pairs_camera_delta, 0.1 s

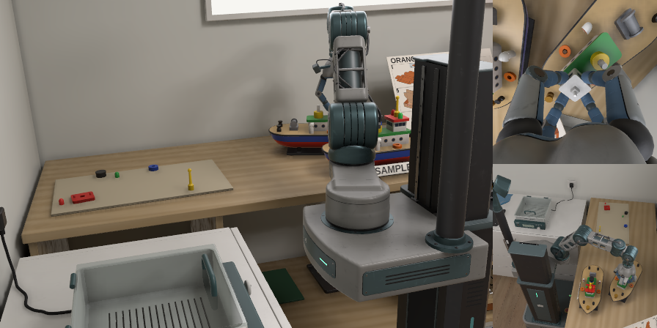R 294 -186 1757, 5 94 33, 13 -34 93, 39, tips 0 -29 156, 29 0 157, 0 29 157, -29 0 156. Base. Camera 557, -4 -94 -32

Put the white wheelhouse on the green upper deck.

position x=+0 y=+5 z=+2 grip=-15 thumb thumb_x=+0 thumb_y=+9 thumb_z=-4 index index_x=-14 index_y=+0 index_z=-6 middle middle_x=+0 middle_y=-15 middle_z=-7 ring ring_x=+12 ring_y=+0 ring_z=-5 | base forward=+0 left=+0 turn_left=+0.0
